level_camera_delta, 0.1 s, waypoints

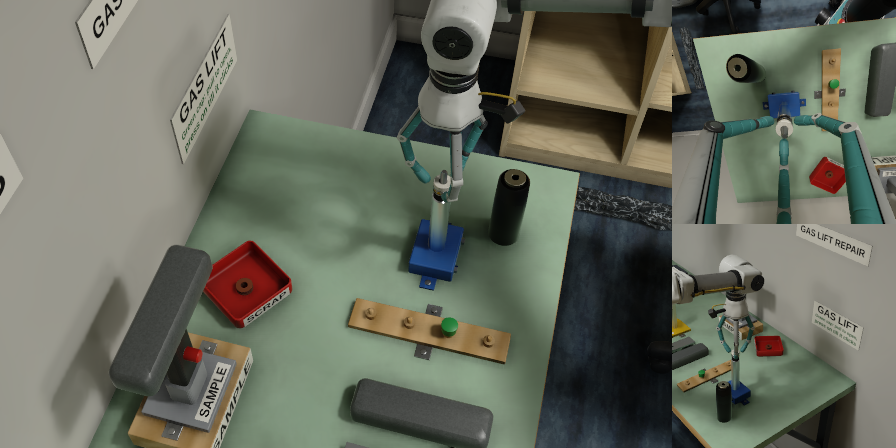R 120 972 790, 0 100 0, -78 0 -62, 36, tips 0 -24 199, 21 12 200, -21 12 200. Camera 1160, -3 80 59, 100 3 0

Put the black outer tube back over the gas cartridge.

R504477501500500501507t500494501i505502500m496502500
